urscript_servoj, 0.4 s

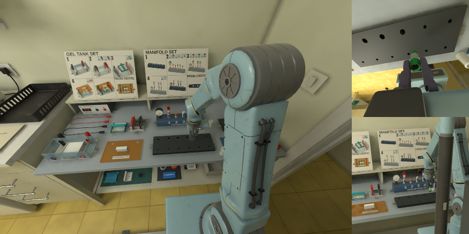R joints -12 17 -2 127 -10 42 -3, 433 64 102, 0 0 -100, 1 -100 0, 19. Torso joints 445. Base. Head -4 44. Camera 22 179 636, 72 -5 -70, -7 -100 0
servoj([-0.2031, 0.2990, -0.0407, 2.2105, -0.1661, 0.7370, -0.0574])
rq_move(189)
set_torso([0.445])
set_base([0.000, 0.000, 0.0000])
set_head([-0.0732, 0.7708])

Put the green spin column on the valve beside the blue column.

servoj([-0.1954, 0.4246, -0.0383, 1.8581, -0.2421, 1.0021, -0.1344])
rq_move(253)
